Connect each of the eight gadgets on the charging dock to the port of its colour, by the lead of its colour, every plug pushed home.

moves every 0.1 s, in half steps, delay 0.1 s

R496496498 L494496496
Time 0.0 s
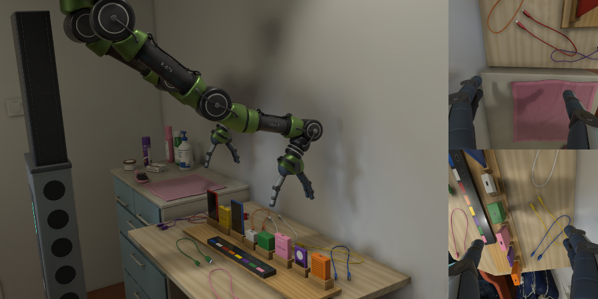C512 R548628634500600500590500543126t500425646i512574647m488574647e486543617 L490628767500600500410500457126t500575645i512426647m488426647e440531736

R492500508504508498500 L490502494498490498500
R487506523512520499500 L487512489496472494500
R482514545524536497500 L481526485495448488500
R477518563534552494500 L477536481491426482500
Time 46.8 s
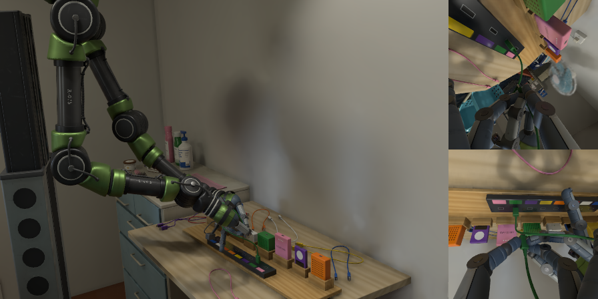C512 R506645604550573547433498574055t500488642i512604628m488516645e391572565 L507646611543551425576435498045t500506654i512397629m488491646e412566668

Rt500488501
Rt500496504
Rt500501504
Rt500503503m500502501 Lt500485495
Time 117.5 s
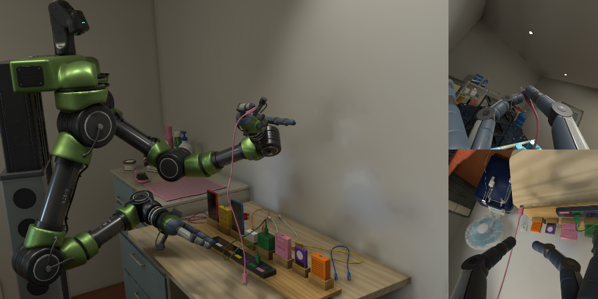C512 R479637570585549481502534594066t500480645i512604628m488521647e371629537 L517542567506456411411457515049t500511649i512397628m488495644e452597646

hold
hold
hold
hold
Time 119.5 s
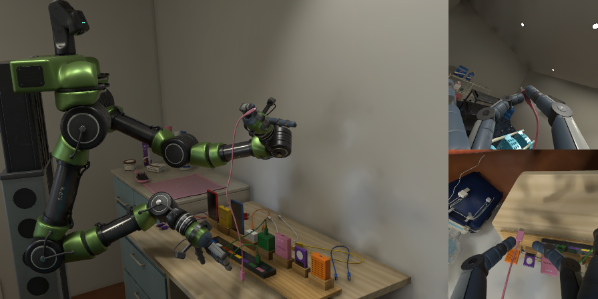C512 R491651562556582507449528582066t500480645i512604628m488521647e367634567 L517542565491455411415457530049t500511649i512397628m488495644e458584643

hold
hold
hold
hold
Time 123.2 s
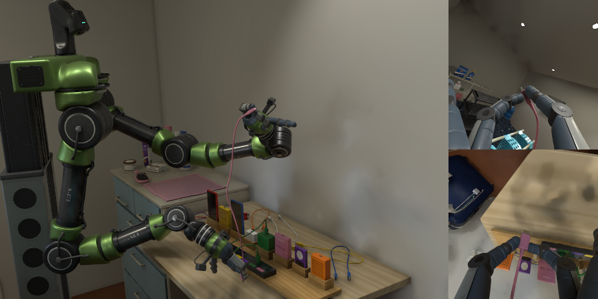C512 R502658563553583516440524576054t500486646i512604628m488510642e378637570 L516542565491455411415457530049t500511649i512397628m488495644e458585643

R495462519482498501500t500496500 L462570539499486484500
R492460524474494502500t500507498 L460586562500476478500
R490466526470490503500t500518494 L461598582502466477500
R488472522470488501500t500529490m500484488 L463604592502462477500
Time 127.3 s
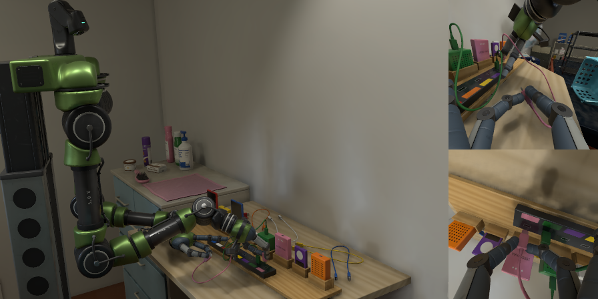C512 R520663600556580523429532562053t500486645i512604628m488509641e397640567 L476666617573515433432498426049t500511649i512397628m488495644e364639679

R500516500
R498512500
R498510500502498500500
R498508500500492500500
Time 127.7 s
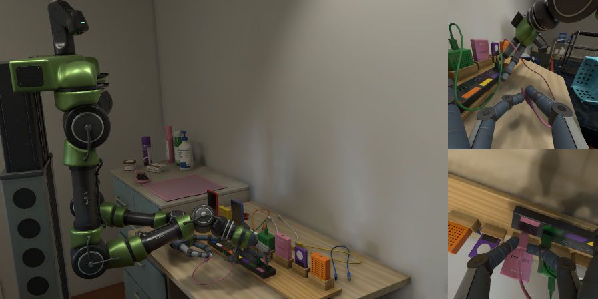C512 R521666600558577528428531562053t500486645i512604628m488510641e395640567 L476666617573515433432498426049t500511649i512397628m488495644e364639679

R500508500500488500500
R498508500500502500500
R498512500500518500500
R498512500500516500500
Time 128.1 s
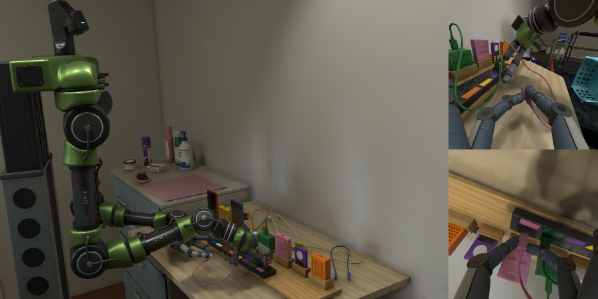C512 R521667600557577529427531560053t500486645i512604628m488510641e395640567 L476666617573515433432498426049t500511649i512397628m488495644e364639679

R500514500500502500500
R500512498500494500500
R500512498498494502500
hold
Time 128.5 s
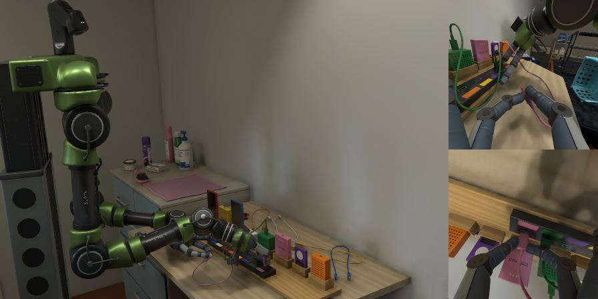C512 R521667600558576528428532562053t500486645i512604628m488510641e395640567 L476666617573514433432498426049t500511649i512397628m488495644e364639679

hold
hold
R502512500500498502500
R504516499500496502500
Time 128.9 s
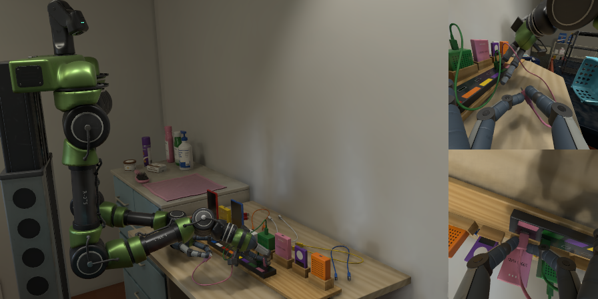C512 R521668600558576529428532561053t500486645i512604628m488510641e395640567 L476666617573514433432498426049t500511649i512397628m488495644e364639679

R500520500500502502500
R498518500500508500500
R498518500498506500500
R500520500498498502500
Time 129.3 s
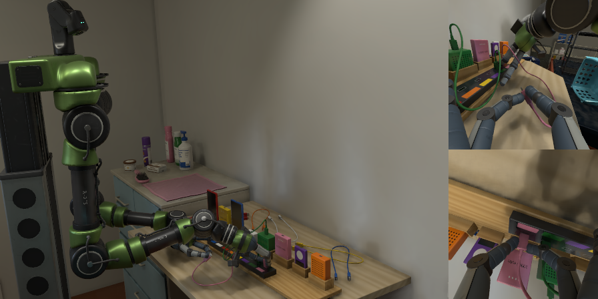C512 R521669600559576528429532563053t500486645i512604628m488510641e395640567 L476666617573514433432498426049t500511649i512397628m488495644e364639679

Rt500500501
R500518500498498502500
R500510498t500502500
R501500496t500510497
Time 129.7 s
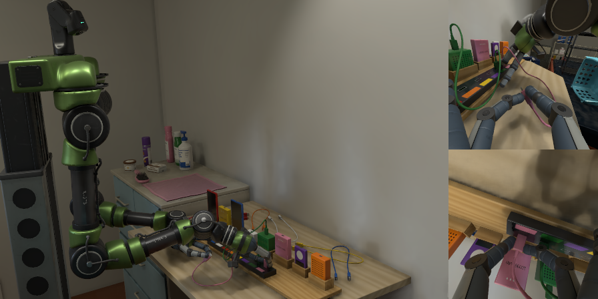C512 R520670601558576529428532561058t500479648i512604628m488504639e395640566 L476666618573514433432498426049t500511649i512397628m488495644e364639679

R503496495t500517494
Rt500523491
hold
R502500498500502500500t500508497
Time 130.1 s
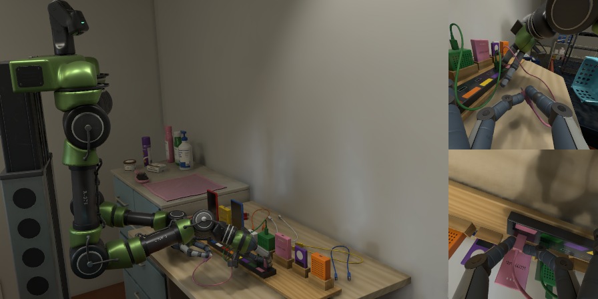C512 R521669601557577529427531561056t500481647i512604628m488506640e395640567 L476666618573515433432498426049t500511649i512397628m488495644e364639679

R502500498t500511496
Rt500515494
Rt500520491
Rt500525489
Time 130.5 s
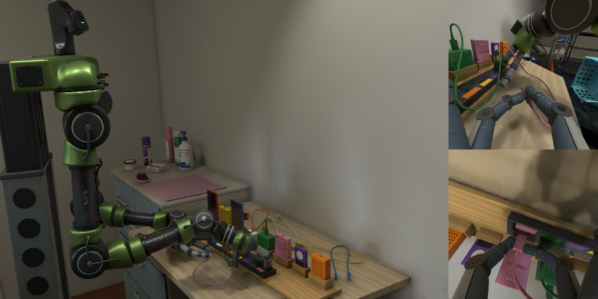C512 R521669601557577529428531562057t500481647i512604628m488506640e395640567 L476666618573514433432498426049t500511649i512397628m488495644e364639679

Rt500512494m500515503
Rt500507495m500515502
Rt500501497m500516502
Rt500492501m500517502
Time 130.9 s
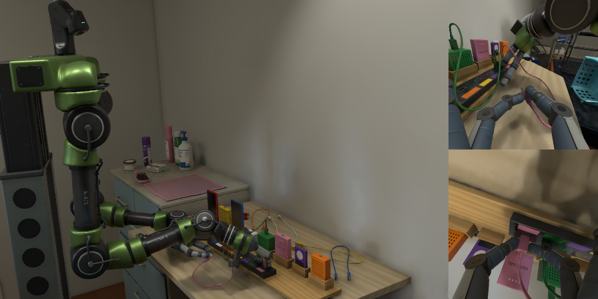C512 R521669600557577528428531562057t500485643i512604628m488517641e395640567 L476666617573515433432498426049t500511649i512397628m488495644e364639679

Rt500484504m500516502
Rt500487505m500512503
Rt500497502m500506504
Rt500503500m500498504
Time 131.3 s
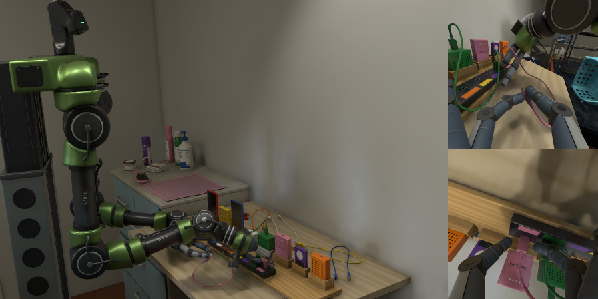C512 R521669599557577528428531562074t500472647i512604628m488523642e395640567 L476666617573515433432498426049t500511649i512397628m488495644e364639679

Rt500505499m500492503
Rt500503500m500488501
Rm500487498
Rm500490495
